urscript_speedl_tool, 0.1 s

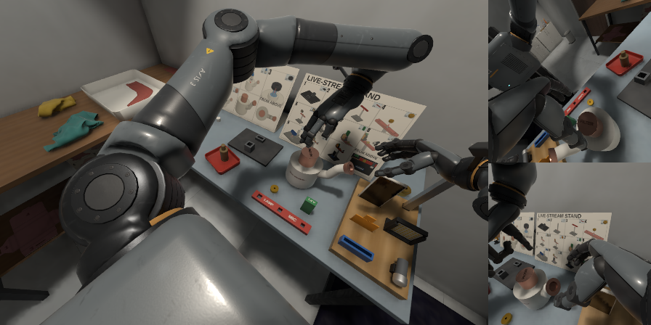R 368 339 292, -60 73 34, 50 0 87, 75, tips 17 1 123, 28 92 125, 6 92 124, -17 92 121. L 223 331 394, 1 100 1, 80 -1 60, 90, tips 17 6 124, 28 -100 125, 6 -100 124, -13 -40 67. Base. Head 42 50. Camera 1364, 0 76 65, 100 0 0

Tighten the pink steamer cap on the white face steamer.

speedl(in_tool([0.000, 0.000, 0.000, 0.00, 0.00, 0.00]), a=5) # right
rq_move(57) # right
set_thumb([0.000, 0.000, 0.000]) # right
set_index([0.000, 0.000, 0.000]) # right
set_middle([0.000, 0.000, 0.000]) # right
set_ring([0.000, 0.000, 0.000]) # right
speedl(in_tool([0.000, 0.000, 0.000, 0.00, 0.00, 0.00]), a=5) # left
rq_move(16) # left
set_thumb([0.000, 0.000, 0.000]) # left
set_index([0.000, 0.000, 0.000]) # left
set_middle([0.000, 0.000, 0.000]) # left
set_ring([0.000, 0.000, 0.000]) # left
set_base([0.000, 0.000, 0.00])
set_head([0.00, 0.00])
